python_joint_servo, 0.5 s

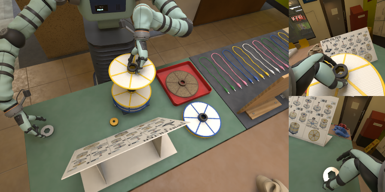R joints 51 59 -35 54 119 -57 9, 640 -394 48, 0 50 -87, 100 0 0, 46, tips 13 -1 105, 13 80 105, 5 36 63. L joints 74 38 -40 111 80 -114 135, 551 29 253, 15 -47 -87, -95 -31 0, 26, tips 14 -13 104, 13 -67 105, 5 -38 52. Torso joints 218. Base. Camera 1002 -94 772, -50 21 -84, 27 96 9
right.servo_j([0.889, 1.029, -0.617, 0.942, 2.071, -0.991, 0.154])
right.gripper.move(0.046)
right.move_thumb(0.013, -0.001, 0.105)
right.move_index(0.013, 0.080, 0.105)
right.move_middle(0.005, 0.036, 0.063)
left.servo_j([1.300, 0.666, -0.699, 1.939, 1.388, -1.992, 2.352])
left.gripper.move(0.026)
left.move_thumb(0.014, -0.013, 0.104)
left.move_index(0.013, -0.067, 0.105)
left.move_middle(0.005, -0.038, 0.052)
torso.move(0.218)
base.move(0.000, 0.000, 0.000)

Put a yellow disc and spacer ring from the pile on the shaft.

right.servo_j([0.888, 1.029, -0.616, 0.943, 2.072, -0.991, 0.153])
right.gripper.move(0.047)
right.move_index(0.013, 0.080, 0.106)
right.move_middle(0.005, 0.036, 0.062)
left.servo_j([1.207, 0.655, -0.730, 1.957, 1.264, -1.915, 2.315])
left.gripper.move(0.011)
left.move_thumb(0.014, -0.032, 0.100)
left.move_index(0.015, -0.047, 0.101)
